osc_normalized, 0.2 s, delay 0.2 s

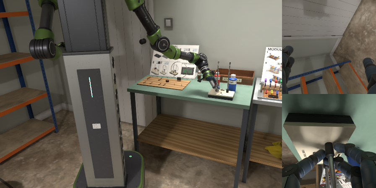R 186 -781 791, -9 -56 -82, 97 -25 6, 4, tips 0 -14 144, 12 17 145, -12 -4 139. L 316 221 960, 87 0 -50, -50 0 -87, 126, tips 0 75 145, 12 -74 147, -12 -74 147. Base. Camera -1282 -335 1367, 93 6 -37, 4 -100 -6

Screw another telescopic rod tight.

[0.001, 0.013, 0.021, 0.000, 0.000, 0.000, 0.45, 0.000, 0.000, 0.000, 0.000, -0.017, 0.003, 0.000, -0.002, 0.003, 0.002, 0.001, -0.001, 0.000, 0.000, 0.000, -1.00, 0.000, 0.000, 0.000, 0.000, 0.000, 0.000, 0.000, 0.000, 0.000, 0.000, 0.000, 0.000]
